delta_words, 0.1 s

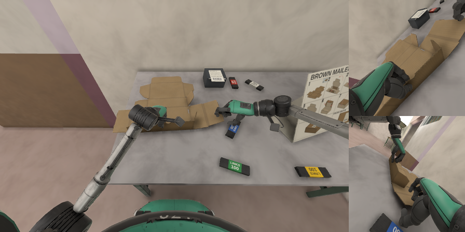R 222 483 362, -40 91 9, -85 -41 33, 32, tips 15 15 109, 16 80 109, 6 44 75, -10 40 66, -22 39 60. L -54 478 335, 1 100 5, -16 5 -99, 0, tips 17 -40 123, 21 -53 125, 3 -49 124, -12 -46 121, -27 -49 109. Base. Head 0 46. Camera 1318, 0 78 62, 100 0 0

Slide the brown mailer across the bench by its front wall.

R down 1 away 3 tipaway 0 open 1t500500500i500500500m500500500r500500500l500500500 L down 10 tipaway 0t503472487i499515494m501507496r501503498l500500500 B500500500
